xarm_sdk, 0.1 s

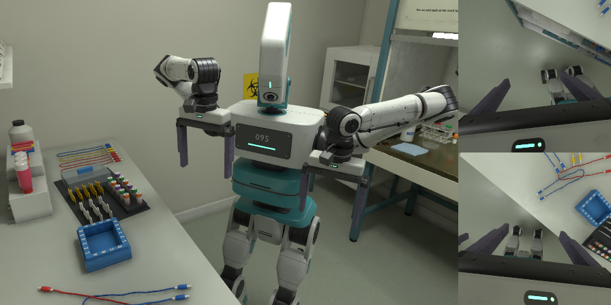R 438 -47 379, 0 0 -100, 0 -100 0, 128. L 343 276 280, 0 0 -100, 0 -100 0, 128. Base. Camera 1120 378 781, -81 -42 -41, -47 88 2
right.set_servo_cartesian([437.8, -46.9, 378.6, -179.7, -0.1, 0.0])
right.set_gripper_position(850)
left.set_servo_cartesian([343.2, 275.7, 279.7, -179.9, 0.1, 0.0])
left.set_gripper_position(850)
base.move(0.0, 0.0, 0.0)

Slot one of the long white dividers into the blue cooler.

right.set_servo_cartesian([437.8, -45.9, 378.6, -179.9, -0.1, 0.0])
left.set_servo_cartesian([343.1, 276.4, 279.7, -180.0, 0.0, 0.0])
base.move(0.0, 0.0, -3.6)
